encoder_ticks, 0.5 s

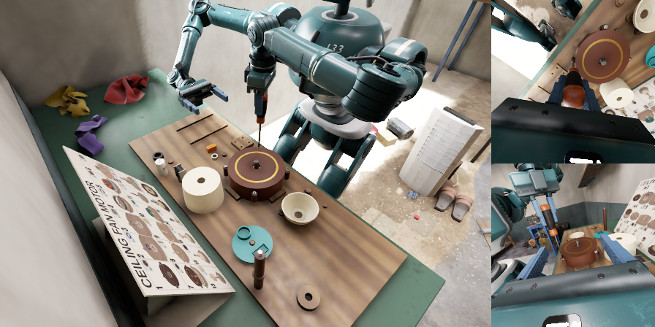R joints 110 72 -139 110 -163 -58 54, 383 -174 1009, 3 100 1, 100 -3 0, 100. L joints 108 14 -85 111 -70 91 -143, 315 -18 1044, 0 -2 -100, 88 48 -1, 29. Torso joints 359. Base. Camera 784 460 1485, -46 -54 -71, -75 66 -1
3305,2870,466,3303,198,1391,2661,100,3279,2209,1086,3312,1252,3088,420,29,359,0,0,2048

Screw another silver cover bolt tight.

3304,2870,466,3302,198,1391,2659,100,3355,2211,1017,3312,1298,3021,1059,0,360,0,0,2048
